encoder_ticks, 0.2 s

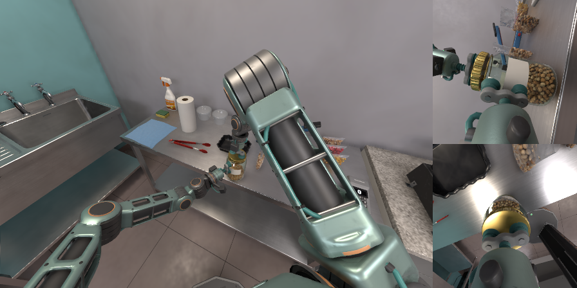R joints 130 -13 -27 97 -35 -32 -113, 569 -282 148, 2 0 -100, -82 -57 -1, 0. L joints 68 2 70 74 -26 3 -17, 555 -244 94, 35 -94 -1, 0 1 -100, 0. Torso joints 717. Camera 128 -26 665, 70 -24 -67, -32 -95 0
3528,1895,1739,3151,1647,1680,767,0,2817,2068,2849,2892,1755,2086,1858,0,717

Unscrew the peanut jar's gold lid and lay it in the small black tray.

3526,1899,1742,3149,1647,1675,579,0,2814,2064,2851,2885,1752,2080,1860,0,716
